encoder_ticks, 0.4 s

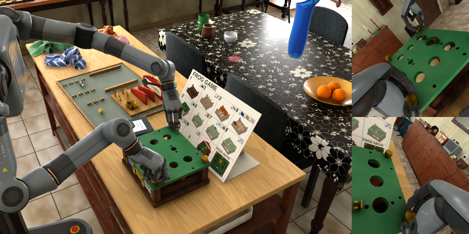R joints -3 34 -23 117 -3 -81 64, 496 -294 132, -1 0 -100, 85 -52 -1, 22, tips 17 28 123, 25 66 125, 6 67 125, -14 43 56. L joints 66 27 -70 61 103 -53 -54, 634 -7 132, 0 0 -100, -6 100 0, 22, tips 17 -29 124, 25 -67 125, 6 -67 125, -14 -43 56. Torso joints 767. Base. Camera 327 -1125 983, 23 78 -58, 96 -29 -1
2008,2439,1786,3382,2015,1122,2776,22,17,28,123,25,66,125,6,67,125,-14,43,56,2794,2356,1251,2741,3224,1447,1431,22,17,-29,124,25,-67,125,6,-67,125,-14,-43,56,767,0,0,2048

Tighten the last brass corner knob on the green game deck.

1968,2575,1817,3417,2227,1326,2529,32,17,23,123,25,71,125,6,71,125,-14,42,63,2798,2454,1116,2950,2933,1656,2023,33,17,-23,124,26,-74,124,6,-72,125,-14,-42,63,768,0,0,2048
